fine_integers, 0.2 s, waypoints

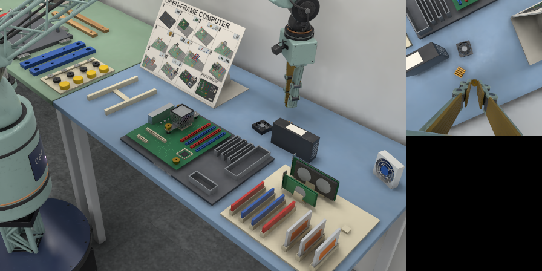R 992 141 855, 2 0 -100, -21 98 0, 19. Base. Camera 700 -1223 1744, 0 79 -61, 100 1 1
99163,14140,85453,-3334,31035,8,1937,0,0,0

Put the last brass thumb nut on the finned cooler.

93763,13870,86087,-7212,30645,16,0,2,-14,-2
